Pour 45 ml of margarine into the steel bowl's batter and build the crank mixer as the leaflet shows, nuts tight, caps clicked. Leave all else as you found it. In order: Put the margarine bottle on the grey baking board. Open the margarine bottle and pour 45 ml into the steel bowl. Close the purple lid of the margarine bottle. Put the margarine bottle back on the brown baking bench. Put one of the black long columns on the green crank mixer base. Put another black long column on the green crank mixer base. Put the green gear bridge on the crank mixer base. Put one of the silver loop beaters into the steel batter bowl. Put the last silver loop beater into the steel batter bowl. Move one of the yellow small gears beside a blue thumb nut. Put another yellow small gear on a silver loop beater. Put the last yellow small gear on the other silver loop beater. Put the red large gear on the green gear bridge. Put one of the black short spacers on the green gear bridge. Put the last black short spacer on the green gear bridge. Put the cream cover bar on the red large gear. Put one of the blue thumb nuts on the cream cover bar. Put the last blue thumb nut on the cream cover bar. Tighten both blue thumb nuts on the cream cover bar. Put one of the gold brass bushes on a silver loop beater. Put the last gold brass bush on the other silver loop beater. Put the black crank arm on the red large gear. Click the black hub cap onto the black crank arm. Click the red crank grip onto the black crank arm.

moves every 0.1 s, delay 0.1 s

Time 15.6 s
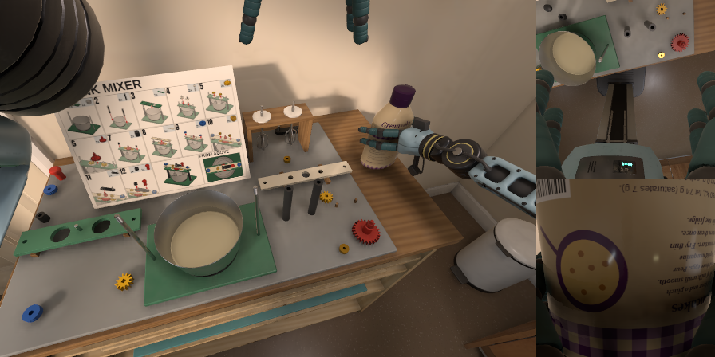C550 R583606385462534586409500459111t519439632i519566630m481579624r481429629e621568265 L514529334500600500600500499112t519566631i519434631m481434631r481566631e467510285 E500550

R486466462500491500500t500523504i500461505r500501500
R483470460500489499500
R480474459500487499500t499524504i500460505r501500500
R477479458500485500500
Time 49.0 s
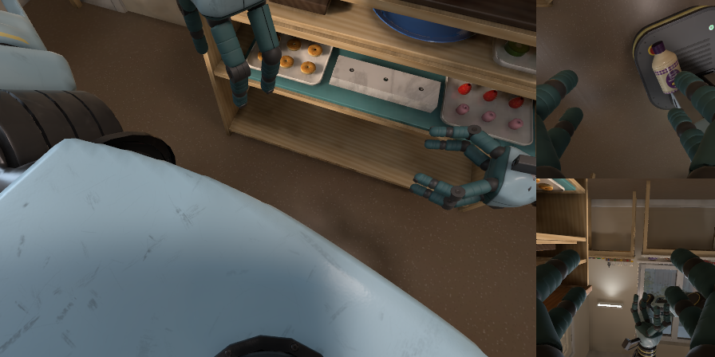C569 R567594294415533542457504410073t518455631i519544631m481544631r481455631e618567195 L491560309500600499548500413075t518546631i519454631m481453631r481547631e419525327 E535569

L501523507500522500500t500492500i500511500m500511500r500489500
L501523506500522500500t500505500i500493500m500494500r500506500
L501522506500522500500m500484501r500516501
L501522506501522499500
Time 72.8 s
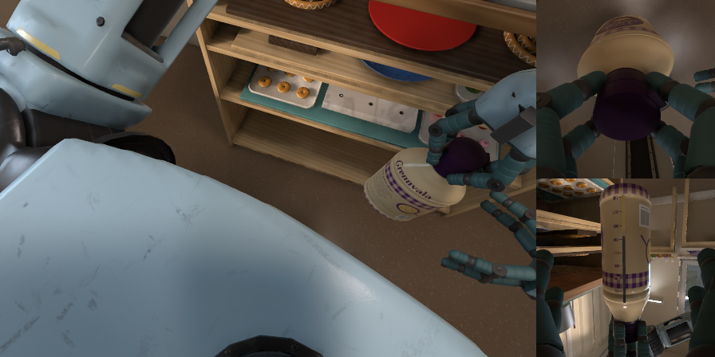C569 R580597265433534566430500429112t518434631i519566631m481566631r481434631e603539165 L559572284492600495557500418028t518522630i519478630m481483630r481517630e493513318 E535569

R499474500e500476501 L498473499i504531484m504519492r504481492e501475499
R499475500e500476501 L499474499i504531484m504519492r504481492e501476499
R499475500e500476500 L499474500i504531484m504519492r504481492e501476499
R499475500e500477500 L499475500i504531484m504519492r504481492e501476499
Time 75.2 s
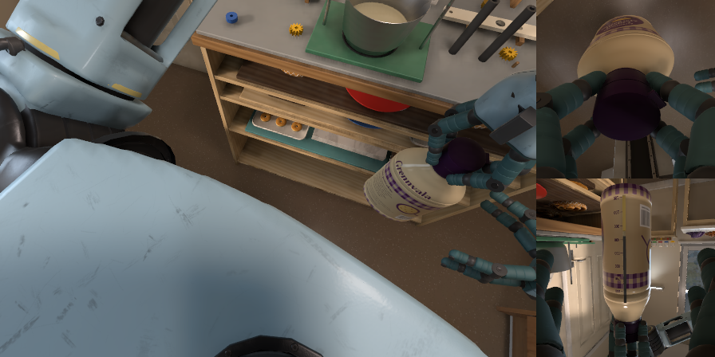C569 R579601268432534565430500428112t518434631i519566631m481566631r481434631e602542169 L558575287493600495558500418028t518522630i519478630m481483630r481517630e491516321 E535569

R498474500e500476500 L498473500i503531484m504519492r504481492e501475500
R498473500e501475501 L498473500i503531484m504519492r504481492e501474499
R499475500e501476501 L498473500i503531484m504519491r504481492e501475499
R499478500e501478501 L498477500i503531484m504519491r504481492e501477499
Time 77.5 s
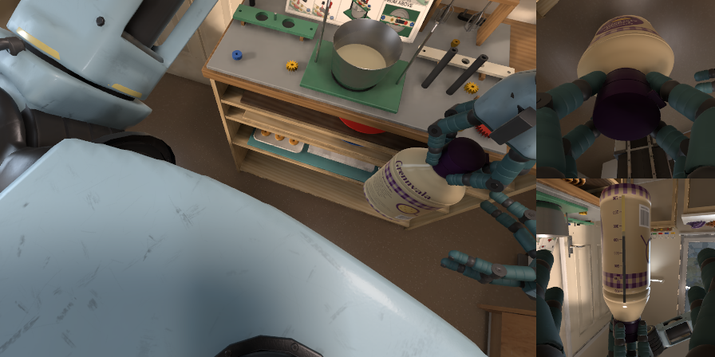C569 R588602264432534565431500428112t518434631i519566631m481566631r481434631e612542165 L567576284493600495558500419028t518522630i519478630m481483630r481517630e501516317 E535569

R498492500 Li503531484m504519492r504481492
Li503531484m504519492r504481492
Li503531484m504519492r504481492
Li503531484m504519492r504481492
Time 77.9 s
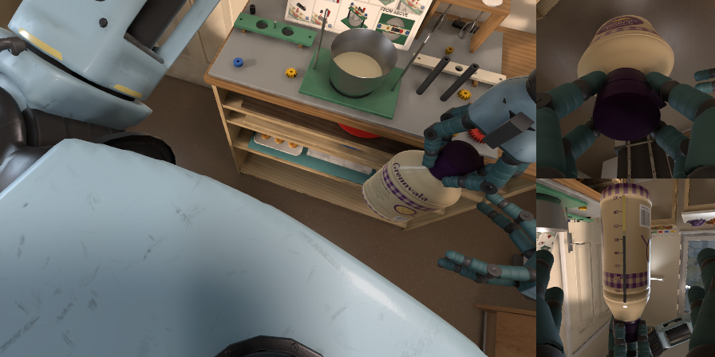C569 R582605268432534565431500428112t518434631i519566631m481566631r481434631e607545169 L561580287493600495558500419028t518522630i519478630m481483630r481517630e495519320 E535569

Li503531484m504519492r504481492
Li503531484m504519492r504481492
Li503531484m504519492r504481492 B502500500
Li503531484m504519492r504481492 B507500500
L499498500i503531484m504519492r504481492 B516500500
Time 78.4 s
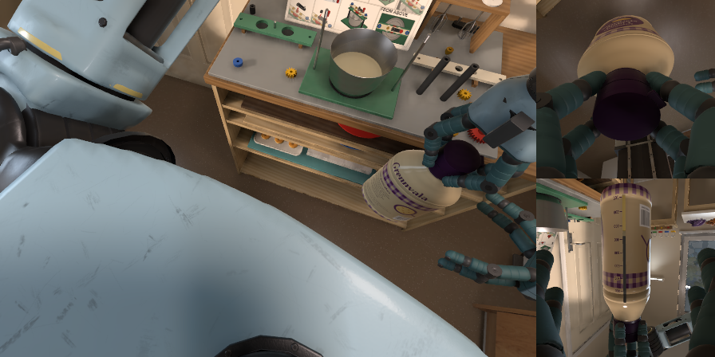C569 R583605269432534565431500428112t518434631i519566631m481566631r481434631e608545170 L562579288493600495558500419028t518522630i519478630m481483630r481517630e495519321 E535569

Li503531484m504519492r504481492 B525500500
Li503531484m504519492r504481492 B533500500
Li503531484m504519492r504481492 B540499499
Li503531484m504519492r504481492 B546499499
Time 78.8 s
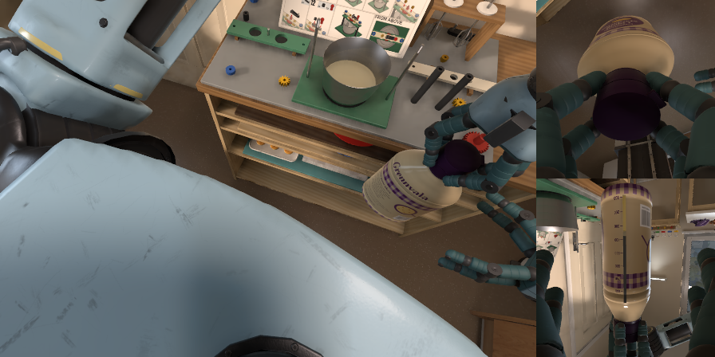C568 R589604274433534566430500428112t518434631i519566631m481566631r481434631e611543173 L568578293493600495557500418028t518522630i519478630m481483630r481517630e500517325 E535569

Li503531484m504519492r504481492 B550499500
Li503531484m504519492r504481492 B553500500
Li503531484m504519492r504481492 B555500499
Li503531484m504519492r504481492 B556499499
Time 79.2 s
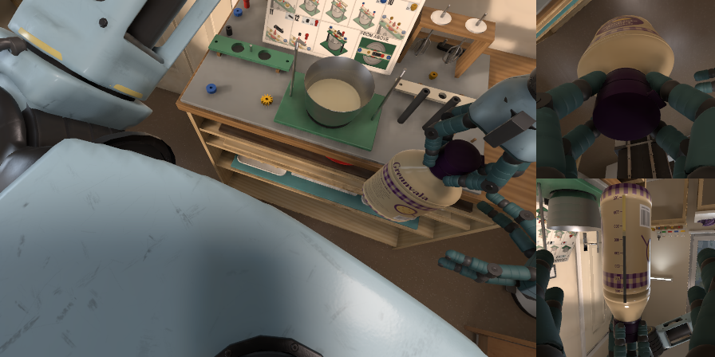C569 R586604273433534566430500428112t518434631i519566631m481566631r481434631e610543174 L565578292492600495557500418028t518522630i519478630m481483630r481517630e499517326 E535569

Li503531484m504519492r504481492 B555499500
Li503531484m504519492r504481492 B552499500
Li503531484m504519492r504481492 B547500499
Li503531484m503519492r504481492 B542500499
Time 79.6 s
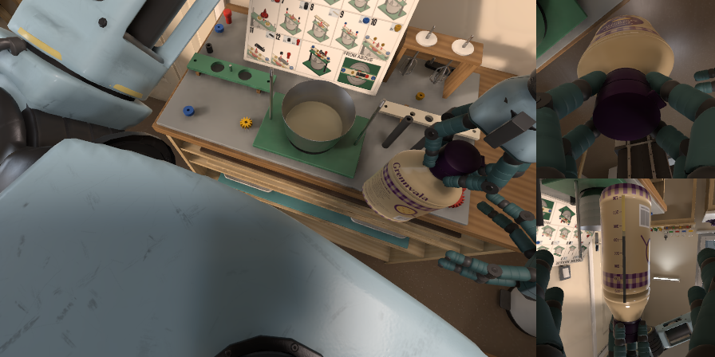C569 R590608273432534564431500427112t518434631i519566631m481566631r481434631e615547173 L569582291492600495559500419028t518522630i519478630m481483630r481517630e502521323 E535569

Li503531484m503519492r504481492 B536500500
Li503531484m503519492r504481492 B529499500
Li503531484m503519492r503481492 B520499500
Li503531484m503519492r503481492 B511500500
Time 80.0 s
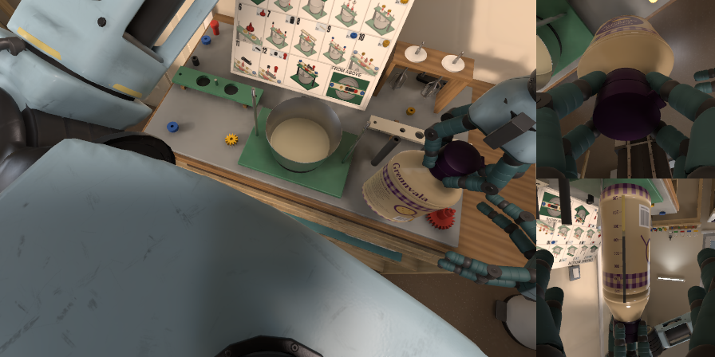C569 R586605271432534565431500428112t518434631i519566631m481566631r481434631e610544170 L565580289492600495558500419028t518522630i519478630m481483630r481517630e498518321 E535569

Li503531484m503519492r503481492
Li503531484m503519492r503481492
Li503531484m503519492r503481492
Li503531484m503519492r503481492
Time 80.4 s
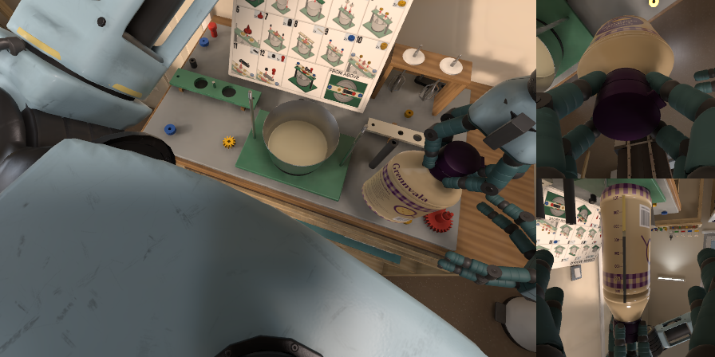C569 R582603266433534566430500428112t518434631i519566631m481566631r481434631e606542167 L561577285493600495557500418028t518522630i519478630m481483630r481517630e495517319 E535569

Li503531484m503519492r503481492
Li503531484m503519492r503481492
Li503531484m503519492r503481492
Li503531484m503519492r503481492
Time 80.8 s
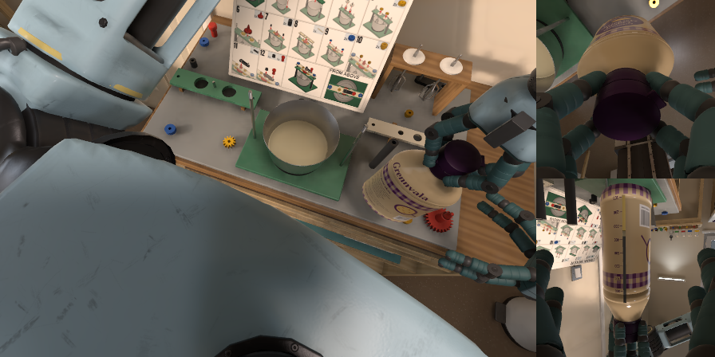C569 R583604267433534566430500428112t518434631i519566631m481566631r481434631e607543167 L562578286492600495557500418028t518522630i519478630m481483630r481517630e496517319 E535569

Li503531484m503519492r503481492
Li503531484m503519492r503481492
Li503531484m503519492r503482492
Li503531484m503519492r503482492
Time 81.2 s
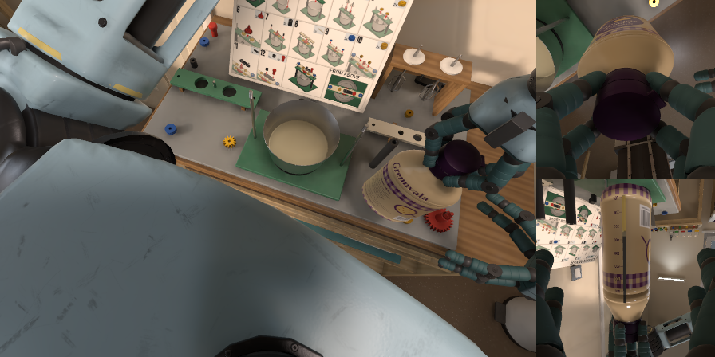C569 R583604267433534566430500428112t518434631i519566631m481566631r481434631e607543168 L562578286492600495557500418028t518522630i519478630m481483630r481517630e496517320 E535569

Li503531484m503519492r503481492 E494497
Li503531484m503519492r503482493 E473486
Li503531484m503519492r503482493 E442469
Li503531484m503519492r503482493 E412453
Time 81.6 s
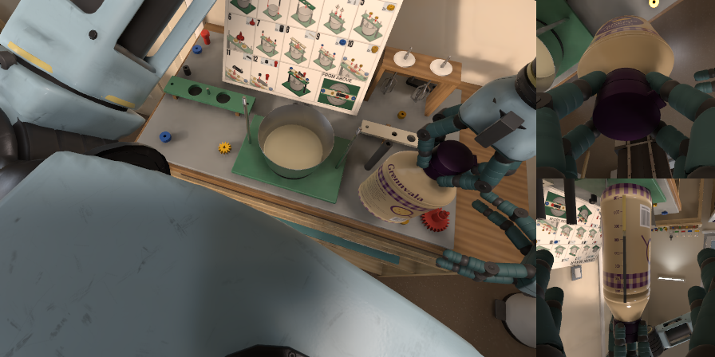C568 R582604269431534563432500426112t518434631i519566631m481566631r481434631e609543171 L560578287493600495560500420028t518522630i519478630m481483630r481517630e493517319 E527564

Li503531484m503519492r503482492 E394443
Li503531484m503519492r503481492 E396444
Li503531484m503519492r503482492 E417455
Li503531484m503519492r503482492
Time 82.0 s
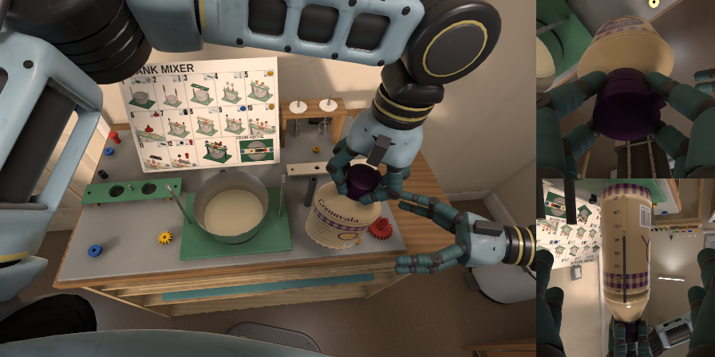C556 R563609295411534531467500405112t518434631i519566631m481566631r481434631e627549216 L536584303495600492587500451028t518522630i519478630m481483630r481517630e462523306 E505552

Li503531484m503519492r503482492
Li503531484m503519492r503482493
Li503531484m503519492r503482493
Li503531484m503519492r503482493
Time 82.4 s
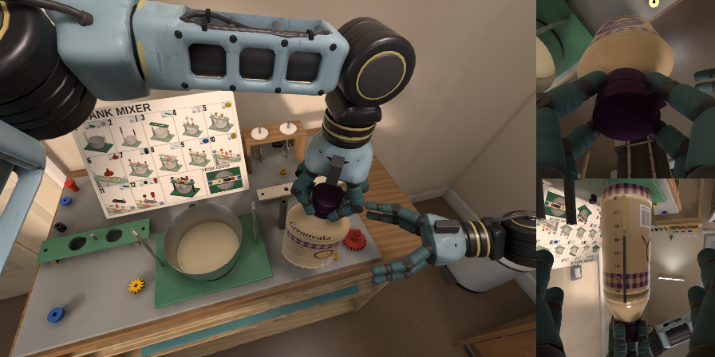C550 R552610304407534514485500401112t518434631i519566631m481566631r481434631e629550237 L524585308497600492594500467028t518522630i519478630m481483630r481517630e450524297 E500550

Li503531484m503519492r503482492
Lt500479491i503531484m503519492r503482492
R497501502t500505500i500495500m500495500r500505500 L498500500i503531484m503519492r503482492
R490506510 L497506506500501499500i503531484m503519492r503482493
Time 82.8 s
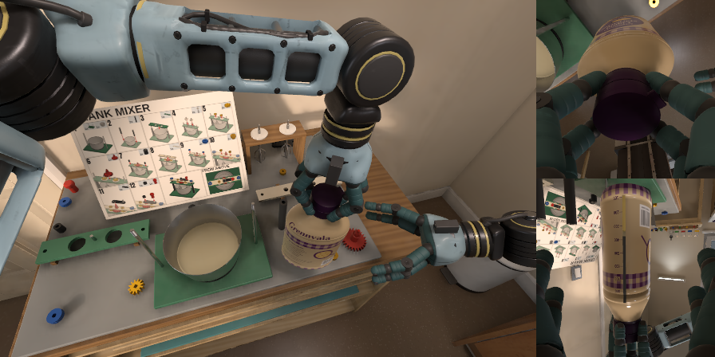C550 R552611305407534514485500401112t518435631i519565632m481565631r481435631e629550238 L524585308497600492594500467028t519522630i519478630m481483630r481517630e450524297 E500550

R483512519m500495500 L496512513500502499500i503531484m503519492r503482493
R475516525t500504500i500496500m500496500r500504500 L495516518499502499500i503531484m503519492r503482493
R470516525t500501500i500499500m500499500r500501500 L494517519499502499500i503531484m503519492r503482493
R466512518t500507501i500489502m500489502r500511502 L494515517500502499500i503531484m503519492r503481492
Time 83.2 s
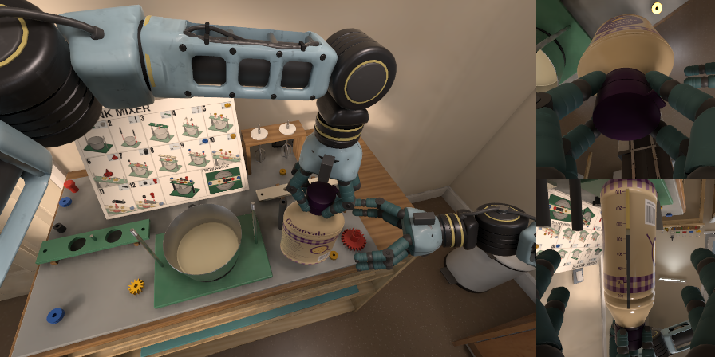C550 R544616313407534514486500401103t518440632i519560632m481559631r481440631e627561245 L522590314498599490594499465028t519522630i519478630m481483630r481517630e450528299 E500550

R465509511t500501500i500499500m500497500r500502500 L495512513500502499500i503531484m503519492r503481492
R464507506t500510501i500485502m500484502r500515502 L497506507i503531484m503519492r503481492
R466505504t500499499i500503499m500504499r500497499 L498502501i503531484m503519492r503482492
R469503503 Li503531484m503519492r503482492
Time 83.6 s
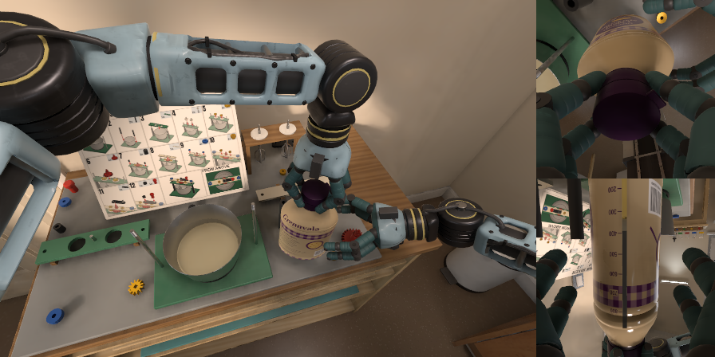C550 R532619316407534514485500401088t518447632i519551633m481550633r481449633e624570251 L521594317498599490593498463028t519522630i519478630m481483630r481517630e450530299 E500550

R474501502t500495499i500507498 Li503531484m503519492r503482492
R477500502 Li503531484m503519492r504482493
R480499502 L499498499i503531484m504519492r504482493
R481499501 Li503531484m504519492r504482493
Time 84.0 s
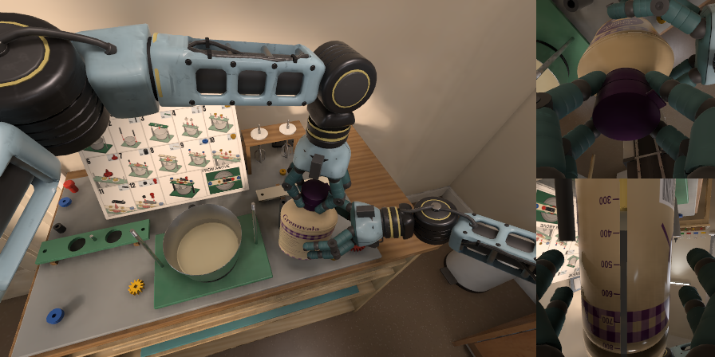C550 R523620317407534514485500401100t518442631i519558631m481558631r481442632e622574256 L521594317498599490593498463028t519522630i519478630m481483630r481517630e449530299 E500550

R483499501 Li503531484m504519492r504482492
Li503531484m504519492r504482492
Li503531484m504519492r504482492
R498499499 Li503531484m504519492r504482493
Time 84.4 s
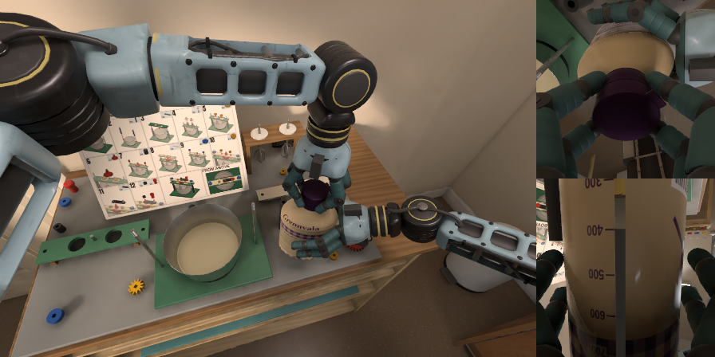C550 R519620318407534514485500401100t518442631i519558631m481558631r481442631e621576258 L522594317498600490593498463028t519522630i519478630m481483630r481517630e450530299 E500550

Li503531484m504519492r504482493
Li503531484m504519492r504482493
Li503531484m504519492r504482493
Li503531484m504519492r504482492
Li503531484m504519492r504482492
L498498498i503531484m504519492r504482492
Li503531484m504519492r504482493
Li503531484m504519492r504482493
Li504531484m504519492r504482493
Lt499479491i504531484m504519492r504482493
Rt500502500i500498500m500498500r500501500 Li504531484m504519492r504482492
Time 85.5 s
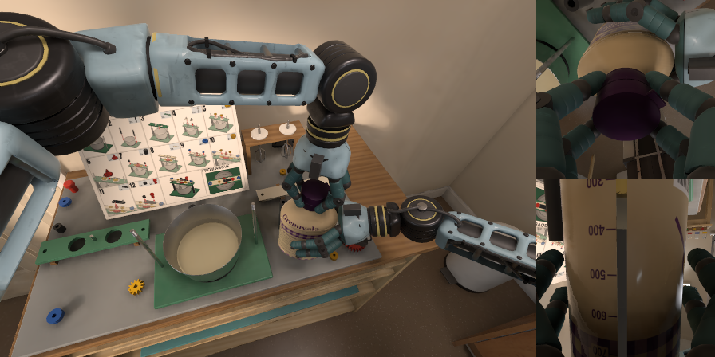C550 R519619318407534514485500401100t518442631i519558631m481558631r481442631e621576258 L521594317498600490593498463028t519522630i519478630m481483630r481517630e449530299 E500550

R498499499t500512500i500489500m500489500r500511500 Li504531484m504519492r504482492
R497499499i500489500m500489500 Li504531484m504519492r504482493
R496499499t500511500i500489500m500489500r500510500 Li504531484m504519492r504482493
Rt500511500i500489500m500489500r500510500 Li504531484m504519492r504482493
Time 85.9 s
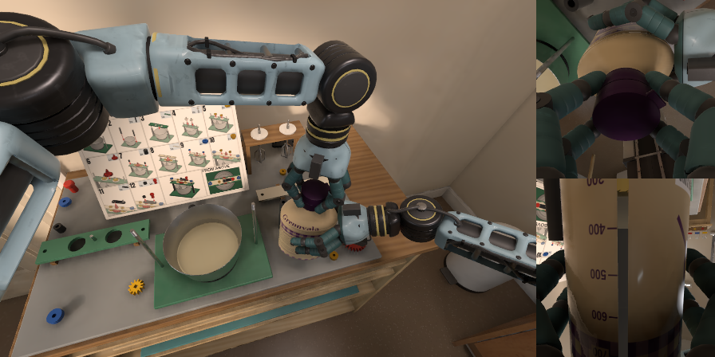C550 R518619318407534514485500401075t518455631i519547631m481546631r481453632e620576258 L521594317498599490593498463028t519522630i519478630m481483630r481517630e449530299 E500550

Rt500512500i500489500m500489500r500511500 Li504531484m504519492r504482493
Rt500502500i500495500m500489500r500510500 Li504531484m504519492r504482493
Rt500498500i500501500m500501500r500511500 Li504531484m504519492r504482493
Rt500505500i500492500m500493500r500506500 Li504531484m504519492r504482493
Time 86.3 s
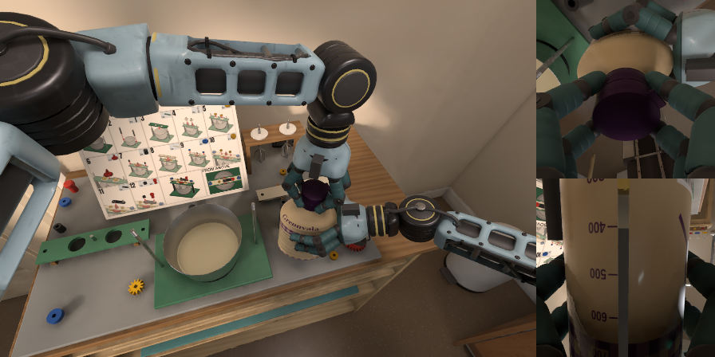C550 R518619318407534514485500401072t518457631i519545631m481541631r481460632e620576258 L521594317498599490593498463028t519522630i519478630m481483630r481517630e449530299 E500550

Rt500516498i500478498m500479497r500519497 Li504531484m504519492r504482493
Rt500523496i500465494m500465492r500532492 Li504531484m504519492r504482492
Rt500524496i500463493m500464492r500534491 Li504531484m504519492r504482493
Rm500466492 Li504531484m504519492r504483493
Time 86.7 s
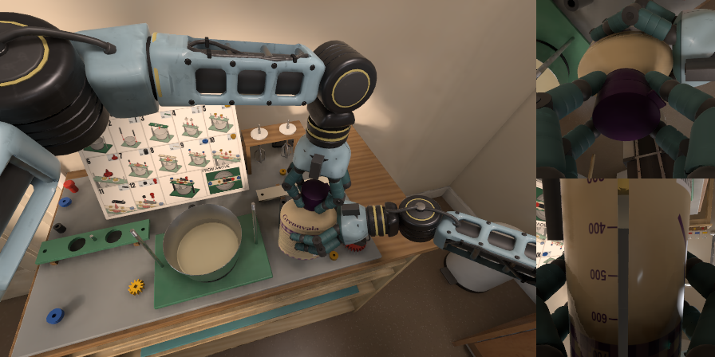C550 R518619318407534514485500401065t519461631i519542631m481538631r481463631e620576258 L521594317498599490593498463028t519522630i519478629m481483630r481517630e449530299 E500550

Li504531484m504519491r504483493
Li504531484m504519491r504483493
Li504531484m504519491r504483493
L499499499t499481492i502528486m503517493r503485494
Lt499491497i502514495m502508497r502493497
Lt500501500i500499500m500499500r500501500
Lt500502500i500497500m500497500r500502500
Lt500504500i500496500m500496500r500504500
Lt500513501i500487501m500483501r500518501
Lt500529500i500473501m500467500r500534500
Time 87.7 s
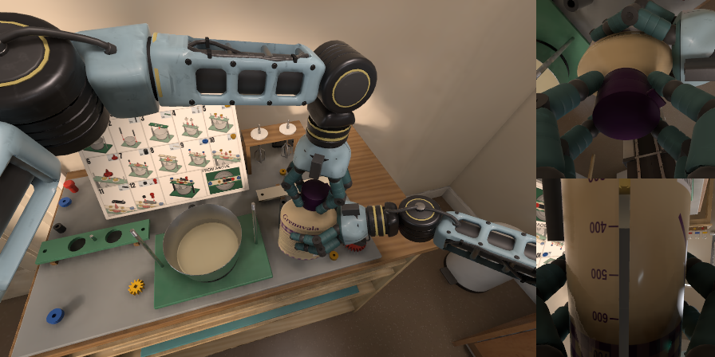C550 R518620318407534514485500401065t519460631i519542631m481538631r481463631e620576258 L521594317498599490593498463036t519526630i519474630m481479630r481520630e449530299 E500550

Lt500525501i500475501m500468500r500533500
Lm500480500r500521500
Lr500508500
Lt500501500m500498500
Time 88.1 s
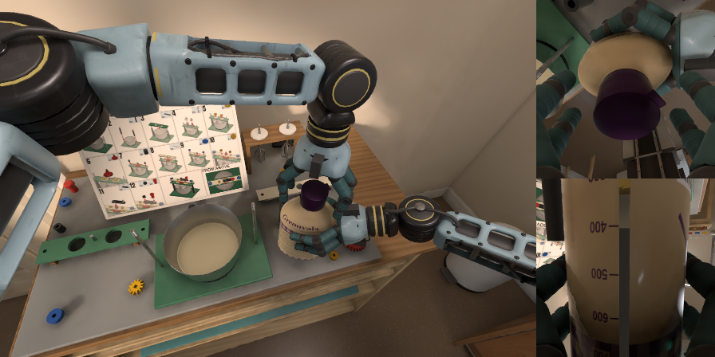C550 R518620318407534514485500401065t519460631i519542631m481538631r481463631e620576258 L521594317498600490593498463089t519553631i519448631m481447631r481553631e450530299 E500550

hold
hold
L498490498
L499477498
L500470498501504499500
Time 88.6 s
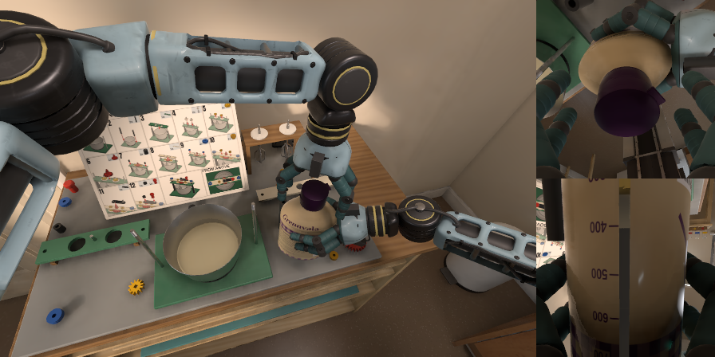C550 R518620318407534514485500401065t519460631i519542631m481538631r481463631e620576258 L521589317498600490593498463089t519553631i519448631m481447631r481553631e449529299 E500550

L501471497501510499500
L502480497501515499500e505492496
L503491496502518500500
L503498497502520499500
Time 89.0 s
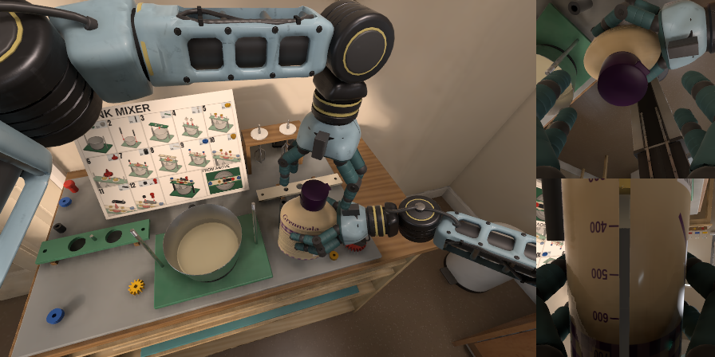C550 R518620318407534514485500401065t519460631i519542631m481538631r481463631e620576258 L523583317498600493584498446089t519553631i519448631m481447631r481553631e450526297 E500550

L503500497502520499500
L503501496502520499500
L503501496502520499500
L503501496502521498500
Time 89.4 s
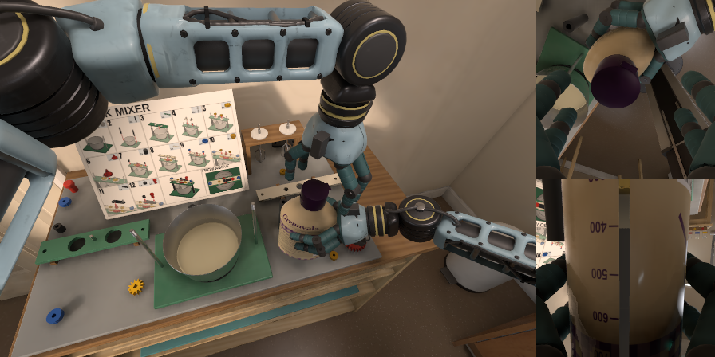C550 R518619318407534514485500401065t519460631i519542631m481538631r481463631e620576258 L524583316497600495571499429089t519553631i519448631m481447631r481553631e451527297 E500550

L504501496502521498500
L503501496502520498500
L503501496502520498500
L503501497501519498500
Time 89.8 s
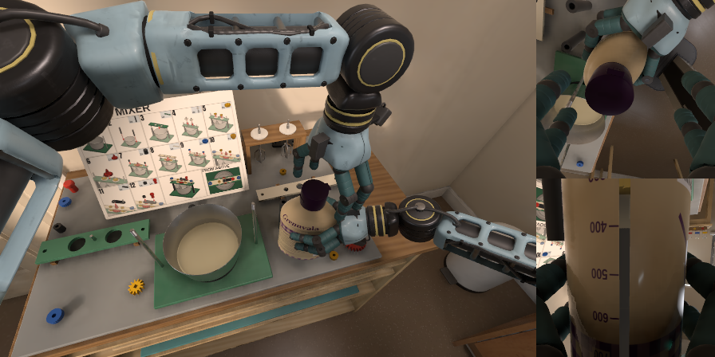C550 R518619318407534514485500401065t519460631i519542631m481538631r481463631e620576258 L526584315499600498547499412089t519553631i519448631m481447631r481553631e452528298 E500550

L503501497501519498500e502501500
L503501497501517499500
L502500497501514499500
L501500497501509499500
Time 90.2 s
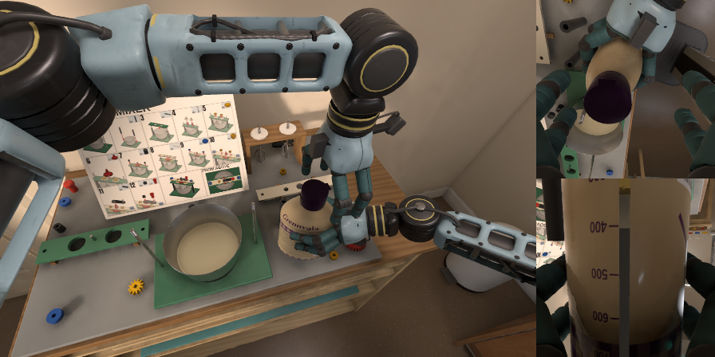C550 R518619318407534514485500401065t519460631i519542631m481538631r481463631e620576258 L527584315500600499530499405089t519553631i519448631m481447631r481553631e452528298 E500550

hold
hold
L498499499
hold
Lt500497500i500496500m500496500r500504500
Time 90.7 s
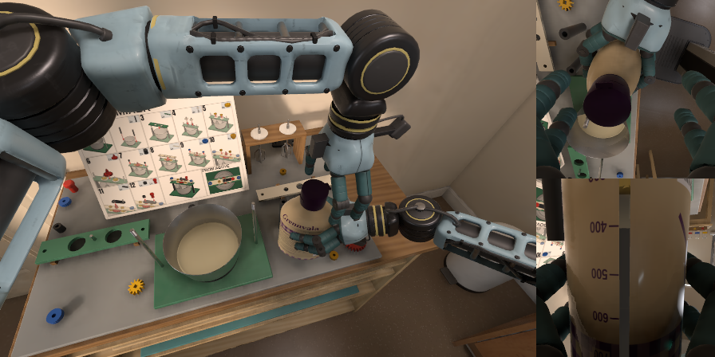C550 R518619318407534514485500401065t519460631i519542631m481538631r481463631e620576258 L527584314501600500526500404089t519553631i519448631m481447631r481553631e452529298 E500550

Lt500481500i500498500m500497500r500503500
Lt500478501i500495500m500494500r500506500
Lt500480499i500495499m500494499r500506499
Lt500479496i500495499m500494499r500506499
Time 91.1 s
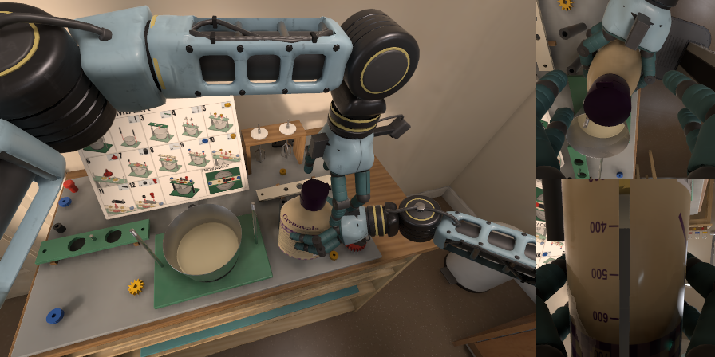C550 R518619318407534514485500401065t519460631i519542631m481538631r481463631e620576258 L527584314501600500527500404073t519532632i519443631m481442631r481559631e452528298 E500550

Lt500479495i500495500m500495499r500505499
Lt500480493i500496500m500495499r500505499
Lt500481491i500496500m500496499r500504499
Lt500482490i500495499m500496499r500504499
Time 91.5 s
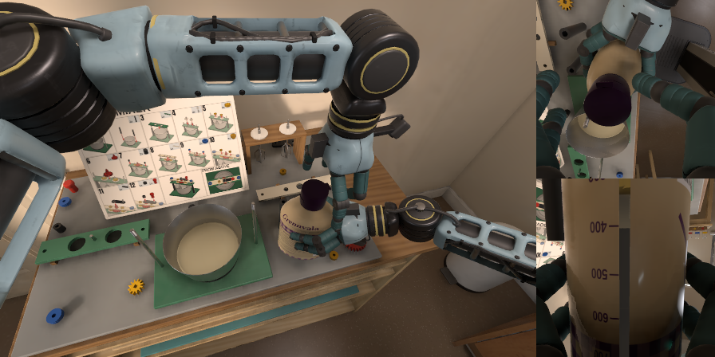C550 R518619318407534514485500401065t519460631i519542631m481538631r481463631e620576258 L527584315501600500527500404050t519504622i519437630m481436630r481565630e452528298 E500550

Lt500485491i500495499m500496499r500504499
Lt500487493i500495499
Lt500489494i500496499m500497500r500503500
Lt500489493i500496498m500497499r500503499
